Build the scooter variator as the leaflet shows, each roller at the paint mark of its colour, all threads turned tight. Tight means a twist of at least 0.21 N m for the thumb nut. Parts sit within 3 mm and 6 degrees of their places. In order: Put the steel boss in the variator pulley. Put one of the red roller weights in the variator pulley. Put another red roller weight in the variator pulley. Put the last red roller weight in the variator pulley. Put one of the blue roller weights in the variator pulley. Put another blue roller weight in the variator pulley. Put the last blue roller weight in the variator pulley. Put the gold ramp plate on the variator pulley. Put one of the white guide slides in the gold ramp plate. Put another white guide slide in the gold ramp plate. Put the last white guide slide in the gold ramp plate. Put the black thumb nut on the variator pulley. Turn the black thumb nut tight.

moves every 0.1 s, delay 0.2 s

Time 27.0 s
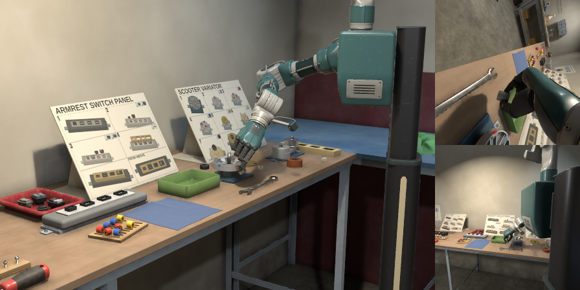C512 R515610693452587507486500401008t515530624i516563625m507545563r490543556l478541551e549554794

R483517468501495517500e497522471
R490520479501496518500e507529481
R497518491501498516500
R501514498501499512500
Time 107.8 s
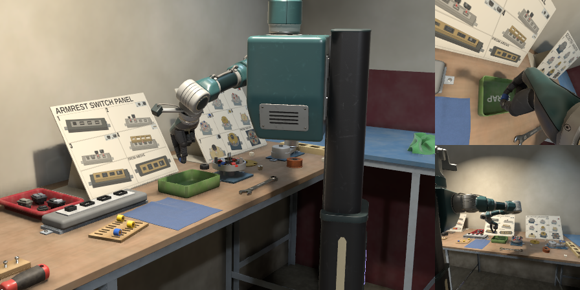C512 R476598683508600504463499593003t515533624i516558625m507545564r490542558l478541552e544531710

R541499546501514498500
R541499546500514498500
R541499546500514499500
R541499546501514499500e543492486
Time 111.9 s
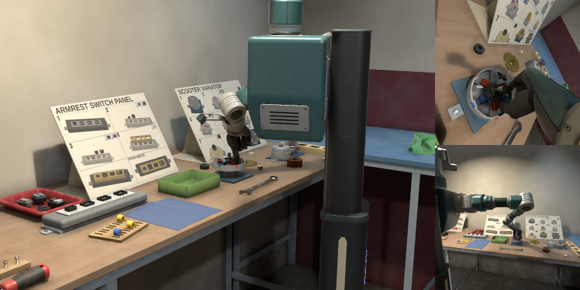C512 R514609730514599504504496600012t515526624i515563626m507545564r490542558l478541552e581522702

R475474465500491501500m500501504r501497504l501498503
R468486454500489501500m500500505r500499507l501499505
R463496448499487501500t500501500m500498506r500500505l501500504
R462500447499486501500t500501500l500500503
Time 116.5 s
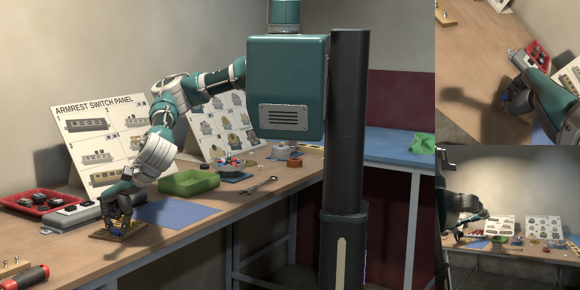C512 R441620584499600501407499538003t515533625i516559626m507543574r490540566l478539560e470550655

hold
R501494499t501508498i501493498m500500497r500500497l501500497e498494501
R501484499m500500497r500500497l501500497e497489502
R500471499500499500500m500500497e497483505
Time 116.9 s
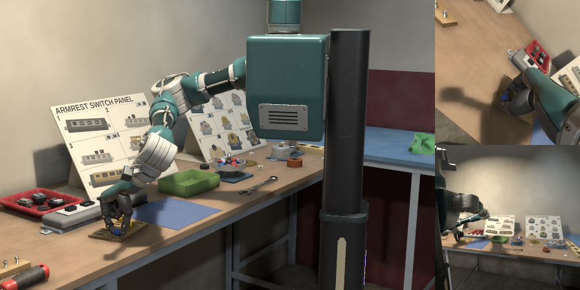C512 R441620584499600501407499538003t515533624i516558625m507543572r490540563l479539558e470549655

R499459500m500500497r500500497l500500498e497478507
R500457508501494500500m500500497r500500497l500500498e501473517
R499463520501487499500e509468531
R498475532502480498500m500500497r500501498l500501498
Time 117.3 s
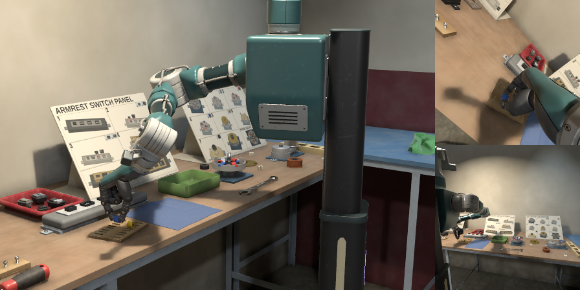C512 R441606585499600501407499536002t515533624i516558626m507543568r490540560l479539555e469541658

R498486539502476498500
R499494541503475499500
R499496538502476499500m500501499r500502499l500501499
R499497531502480499500e533485535
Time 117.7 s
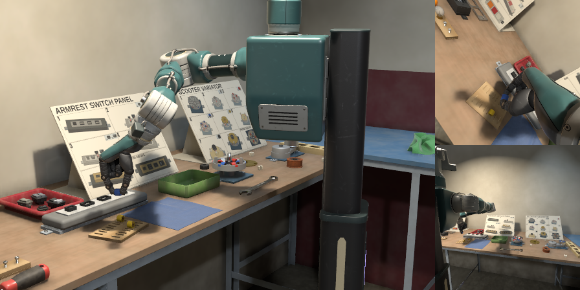C512 R440597599500600504400499507002t515533624i516558626m507544565r490541558l478540553e480530678

R499498522501486500500e525488524
R499499512501491500500
R500500504
hold
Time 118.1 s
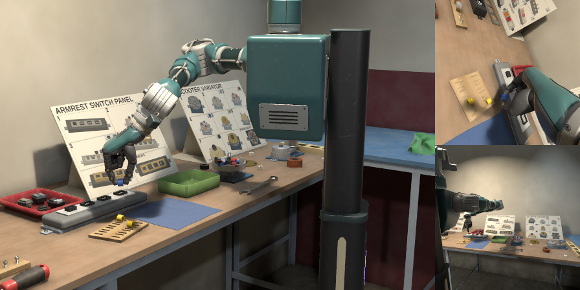C512 R439596611498600507402499481003t515533624i516558626m507545565r490542557l478541552e490525689

hold
B500498499
B499493495
B497484489
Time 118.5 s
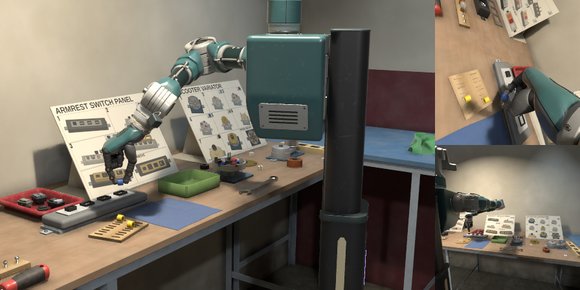C512 R438596612498600507402500479003t515533624i516558626m507545565r490542557l478541552e491525690

B495475483
B493467477
B492461473
B491455469
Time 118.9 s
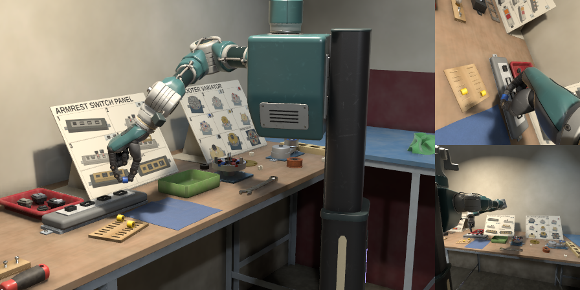C512 R443596622499600507401500483003t515533624i516558626m507545565r490542557l478541552e500525701

B490451466
B488448463
B488446462
B488445461
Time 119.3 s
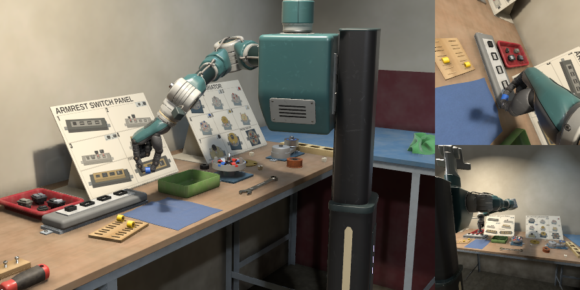C512 R456596650499600507400500492003t515533624i516558626m507545565r490542557l478541552e521525723

B488446462
B488448463
B489451466
B491455469
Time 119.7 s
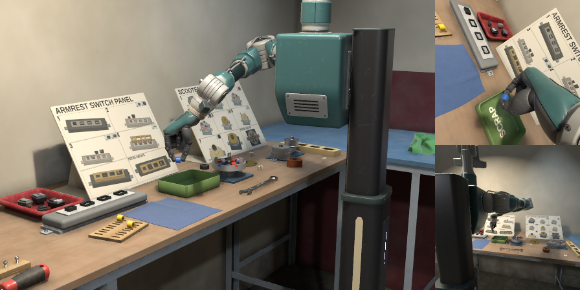C512 R475596681500600507400500503003t515533624i516558626m507545565r490542557l478541552e548525746

B492461473
B494468477
B495476483
B497484489
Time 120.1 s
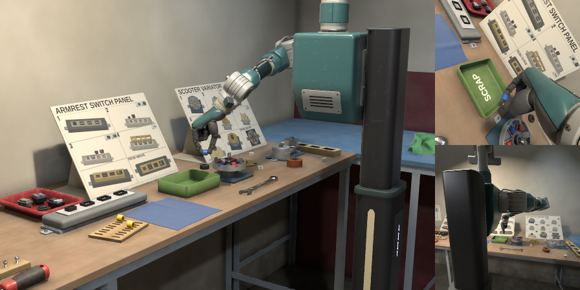C512 R493596703501600507401500512003t515533624i516558626m507545565r490542557l478541552e569525761

B498492494
hold
hold
hold
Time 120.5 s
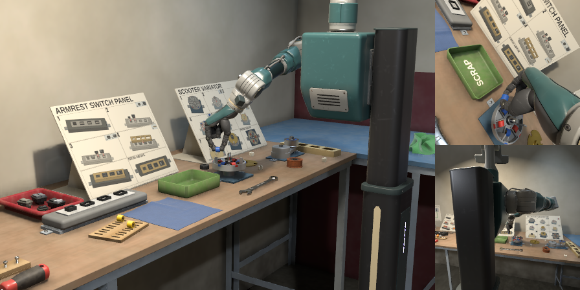C512 R499596710501600507401500515003t515533624i516558626m507545565r490542557l478541552e575525764

hold
hold
hold
hold
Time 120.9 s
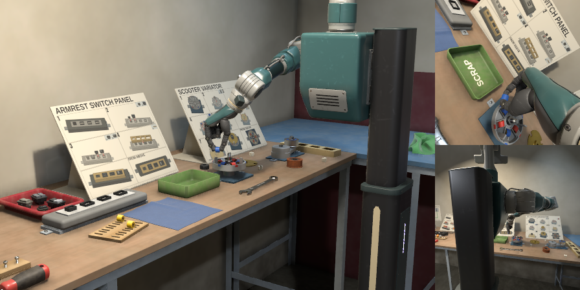C512 R499596710501600507401500515003t515533624i516558626m507545565r490542557l478541552e575525764

hold
R503500509501493500500
R507501521501486500500
R511502534502478499500
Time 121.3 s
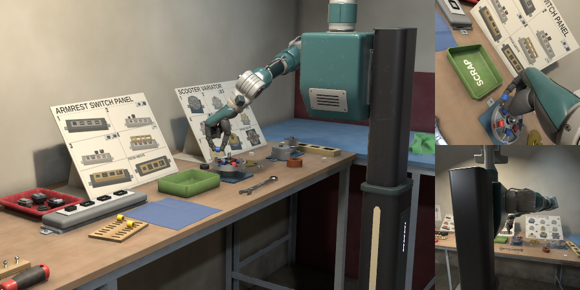C512 R499596711501600508401500511003t515533624i516558626m507545565r490542557l478541552e577525765

R513503540502473499500e543483508
R512505540502472500500e537480505
R511506536502474501500e525478501
R509511529502480501500e515486500
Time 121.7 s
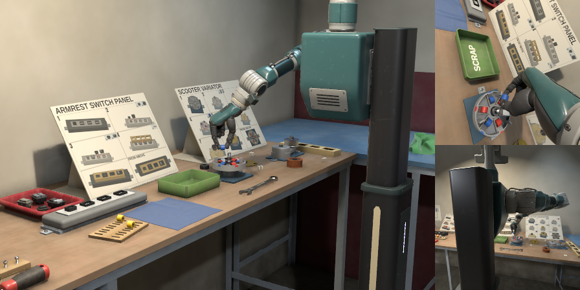C512 R504598728498599511403501477003t515533624i516558626m507545565r490542557l478541552e593519769

R505518518501488501500e508507501
R503523507500494501500e505521502
R501519501
R501510499
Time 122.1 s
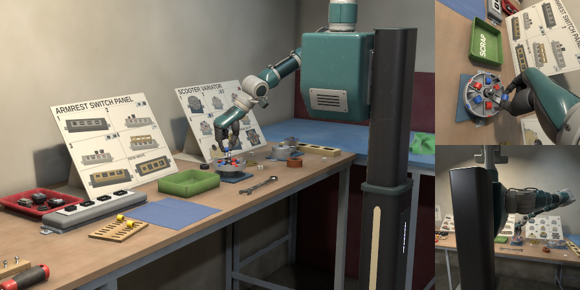C512 R506605737494599512409500458003t515533624i516558626m507545565r490542557l478541552e598519769

R500504499501500500500t500506498i501494498
R500501499t499504499i500496499m500500501r500500501l501500501
Rm500499502r500499502l501499502
Ri501495499
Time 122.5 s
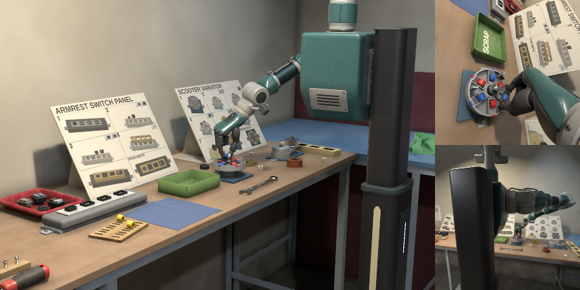C512 R505608737494599513410500457003t517534624i516559626m507545565r490542557l478541552e597521769

R500500498m499500502r500499502
R499502497
R499504496499500501500
R499504496
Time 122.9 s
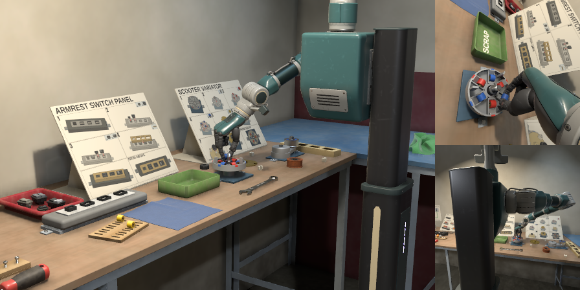C512 R505608737494599513410500457003t517534624i516559626m506544567r490541560l479540554e597522769

R499504497500500501500
R499504498
R500504498
hold
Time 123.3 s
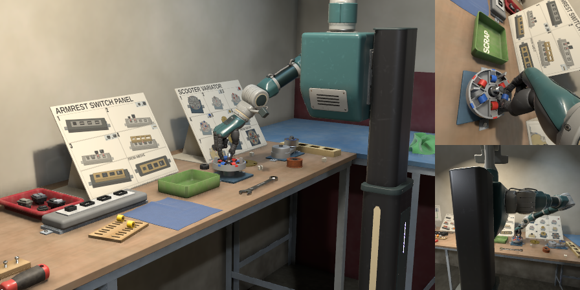C512 R505610736493599512410498457003t516534624i516559626m506544567r490541560l479540554e597523769

R500499499i501494498l500500501
hold
Rt500505499
R501500498
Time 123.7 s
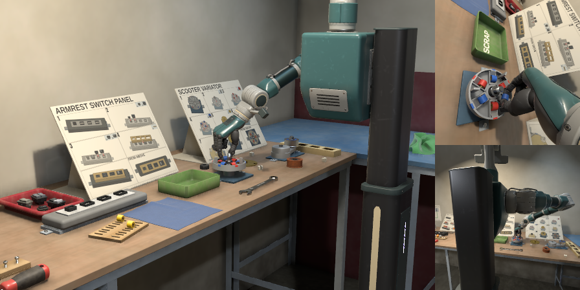C512 R505610736493599512410498457003t515533624i516558626m506544567r490541560l479540555e596523769

hold
hold
R501499498500501501500
R501498498499503502500
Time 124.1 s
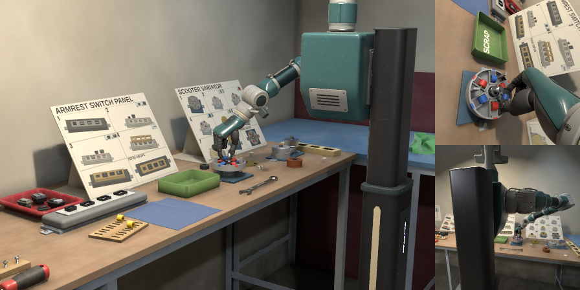C512 R505610736493599512410498457003t515533624i516558626m506544567r490541560l479540555e597523769

R501498497499504502500t501506498m500500499r499501499l500500499
R501499498499503501500
R500501498500502501500i500494498
R500504499
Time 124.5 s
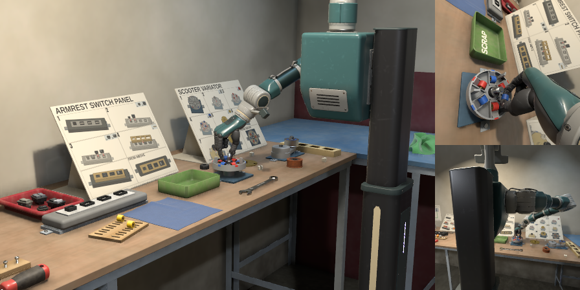C512 R505609736491599511408496461003t515533624i516558626m506544567r490542560l478540554e599525770

Rt502507498r500500499
R501502499i501493498m500500499l501501499
hold
Rt501507498
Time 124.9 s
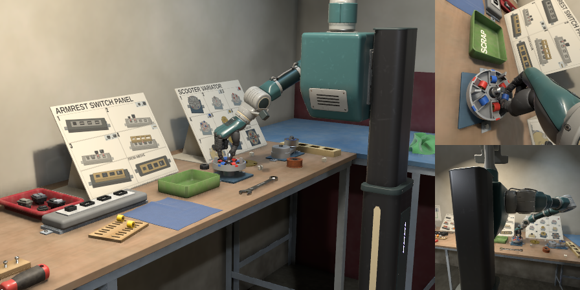C512 R505610736490599511408495462003t516534624i516558626m506544567r490542559l478540554e599526770

Ri501492498m500500499r500500499
Rt501504499i501496499
Rt500501500i500499500m500500501r500500501
Rt500499500i500501500m500500501r500500501
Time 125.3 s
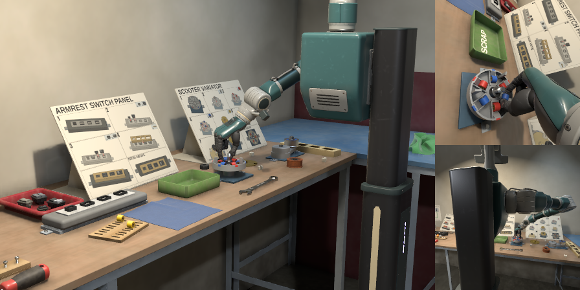C512 R505611736490599511408495462003t516534624i516559626m506545565r490542558l479541553e599526770

Rt500498500i500501500
Rt500497500i499502500
Rt500497500i499503500
Rt500496500i499504499
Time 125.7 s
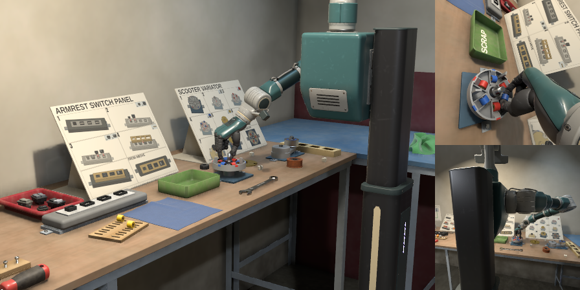C512 R505611736490599511408495462006t515532624i516560626m506545567r490542559l479541553e599526770

Ri500504499
Rt501496500i500502500
hold
R501495498
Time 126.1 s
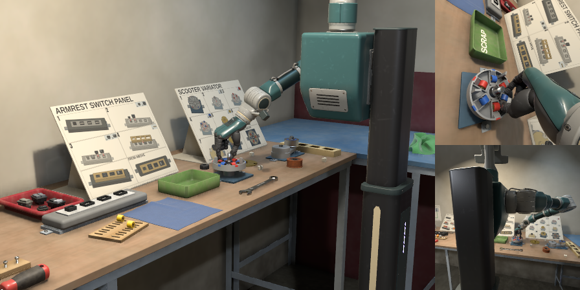C512 R505611736490599511408495462010t515529624i515564625m506545567r490542559l479541553e599526770

R502486497
R501477498498500498500t502498501
R499472502493500494500t500500501i499501499m500500501r500500501l500499501e499480499
R496474506490500492500t499502500m500500502r500500502l500500502e498486499
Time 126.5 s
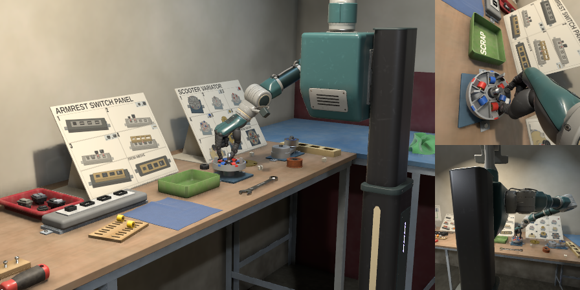C512 R506606736492599510407496462013t516527624i515564626m506545566r490542559l479541553e600523770

R495483509492500494500i500501500l500500503
R496492510m500500502r500500502l500500503
R498498506m500500502r500500502
R500500501500500500500i500499500m500500502r500500502l500500502
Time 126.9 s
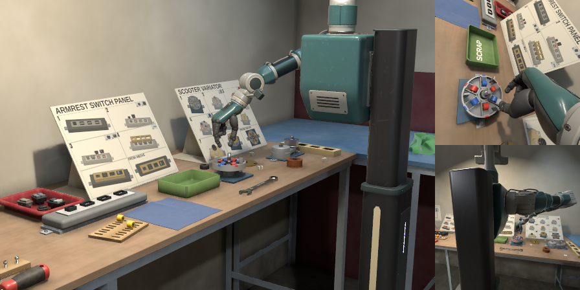C512 R504598739499600500407500462012t515528624i515566626m506544568r490542561l478541556e600520769

R500500498m500500502r500500502
Rm500500502r500500502l500500501
Ri499500500m500500502
Rt499494501i499508501m500500502r500499501
Rt499481503i499522502r500499501l501499501
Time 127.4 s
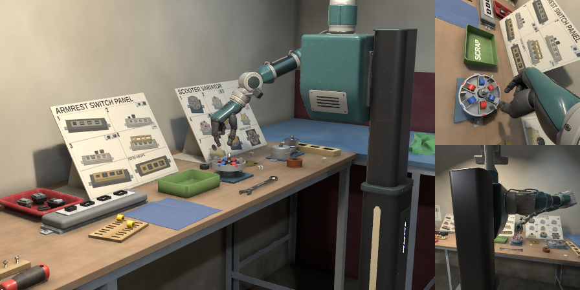C512 R504598740499600500407499462011t515529624i515565626m506544571r490542564l478541558e600520769

Rt500468501i499530500m500500502
Rt501467498i501529498r500499501
Rt501476496i501520496m500499501l500499501
Rt500488497
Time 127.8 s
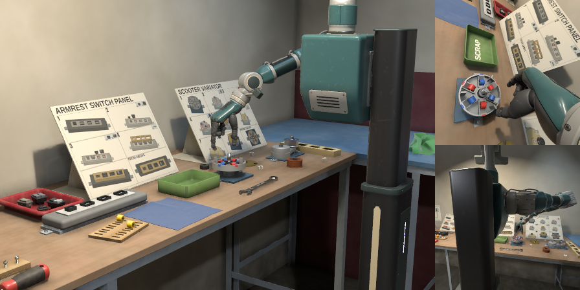C512 R504598740499600500407500462055t515500626i514595627m506544574r490541565l479540559e600520769

hold
hold
R505499508500493500500t500503501i500496501
R510499519500485500500t500509501i500490501
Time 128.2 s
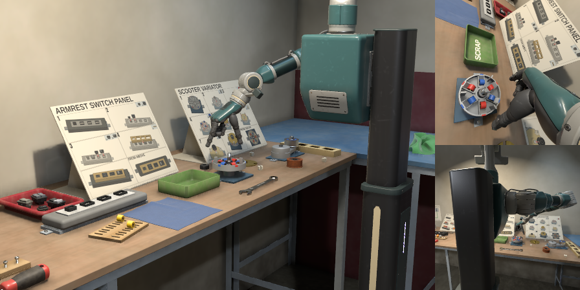C512 R504598740499600500407500462071t515488623i515605624m506543574r490540566l478539560e600520769

R514499531499478500500t500511501i500489501
R518499537499472500500t500512500i500487496
R519498541499469500500t500509497i500487489
R520498543500468501500t500510491i501486483
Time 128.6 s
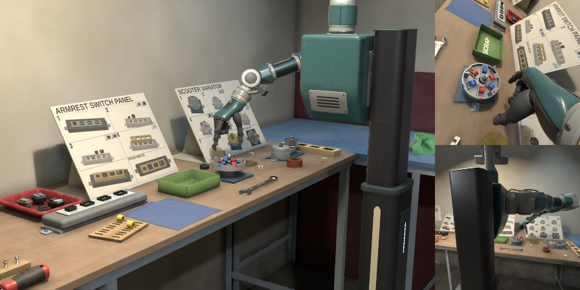C512 R509598752500600500422500438053t515499624i515592625m506543574r490540566l478539560e604526770

R520498543500468501500t500513483i501489487
R519502542500469500500i501497493
R517513537500472500500t500509490i500497498
R514527530500477499500t500503497i500497500
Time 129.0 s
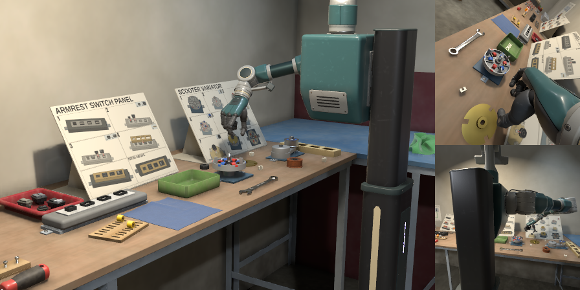C512 R517598771499600500456499410030t516514610i516576608m506543574r490540566l478539560e600531769

R508540517501486499500t501503499i500499500
R503546505i500497499m500500499r500500499l501500499
R501540499i500499500m500500501r500500501l501500500e484518495
R501528499t500501500i500497500m500501500r500501500
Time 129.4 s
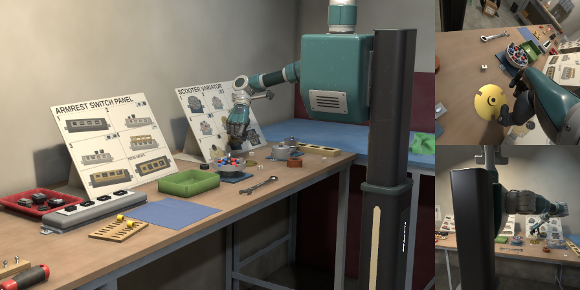C512 R521613780499600499477499403025t516519607i516575608m506543574r490540566l478539560e590539768

R500514499i500501500m500500501r500500501
Ri500501500
hold
hold
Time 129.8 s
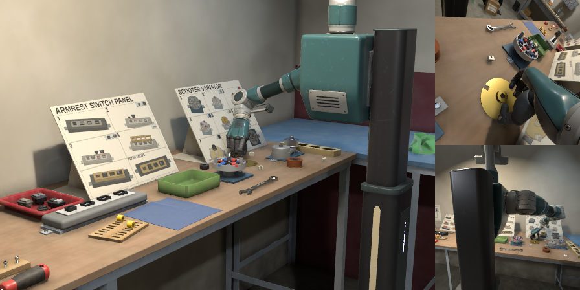C512 R521621780500600500477500403024t516520607i516574607m506543574r490540566l479539560e587542766

hold
R501502498
R501504496500501501500
R501505496
R501504497501501500500
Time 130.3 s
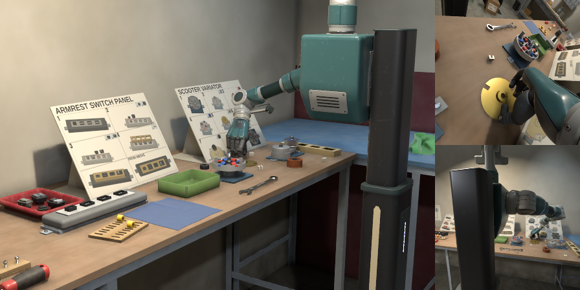C512 R521622779499600500476500403024t516520607i516574608m506543575r490540566l479539560e588543766

R500505497501501500500
R500505497
R500505498
R500505498
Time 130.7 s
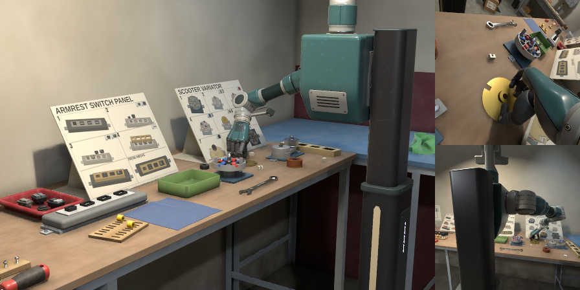C512 R521625779499600501475500403024t516520607i516574608m506543575r490540566l479539560e588544766

R501505498
R501504499
R500504499
R500503499
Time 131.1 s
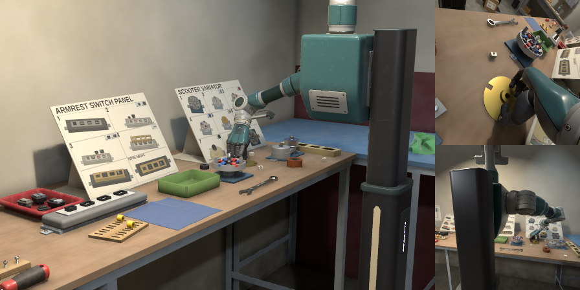C512 R521627779499600501475500403024t516520607i517574607m506543575r490540566l479539560e588545766

R501499498
hold
hold
R500499499
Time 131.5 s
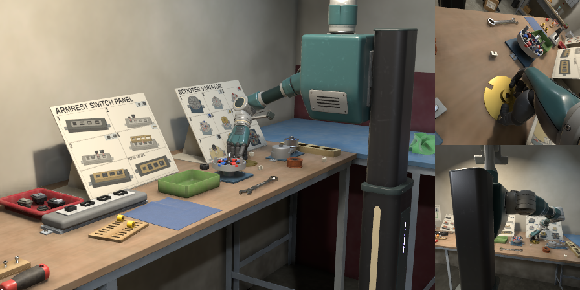C512 R521627779499600501475500403024t516520606i517574607m506543575r490540566l479539560e587545766

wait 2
Rt500504500i500496501
Rt501509500i501490501
Rt501511500i501488500
Rt501510500i501489500
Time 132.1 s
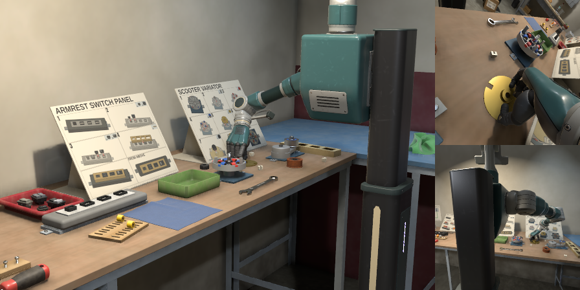C512 R521627779499600501475500403021t516521607i517572608m506543575r490540566l479539560e587545766

Rt500496500i500499500
Rt500500498i501495497m500500499r500500499l500500499
R501501498t501506496i502490494m500500497r500500497l500500498
Rt501514494i503486492l501500497
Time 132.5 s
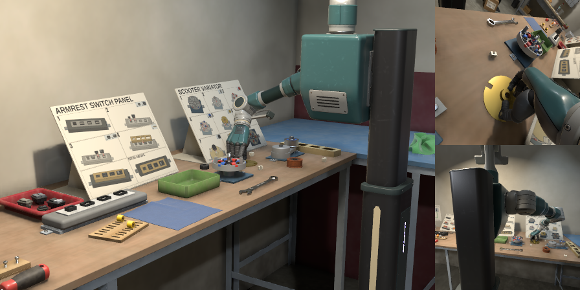C512 R521627779499600501475500403014t517525607i517565609m506543574r490540566l479539560e587545766

Ri502488494m500500497r500500497
Rt502515494i503484493m500500497r500500497l501501497
Rm500500497r500500497
Rm500500497r500500497l500500498
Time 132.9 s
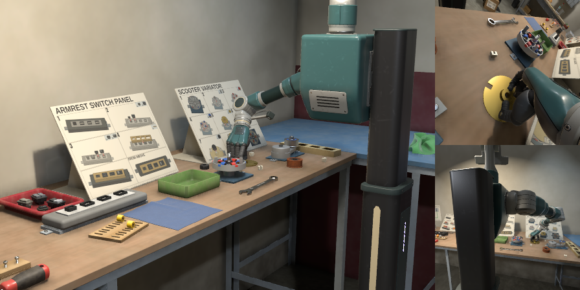C512 R521627779499600501475500403012t517526607i518564607m506543571r490540563l480539557e588545766

Rt501515493m500500497r500500497l500500498
hold
Ri503484491m500500497r500501497l500501498
R501499498
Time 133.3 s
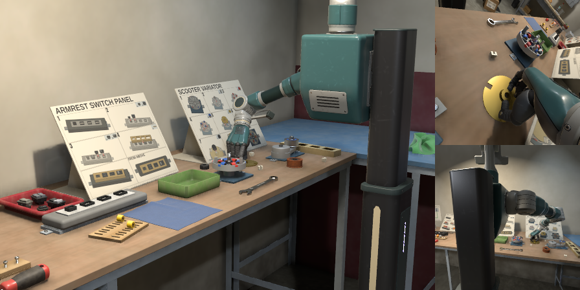C512 R521627779499600501475500403012t517527607i518564608m507543567r491540559l479539554e588545766

R501496498
R501492499i500483491m500501498r499501499l500501499
R500488499
R500485499t503514493i499484491r499501499l500501499
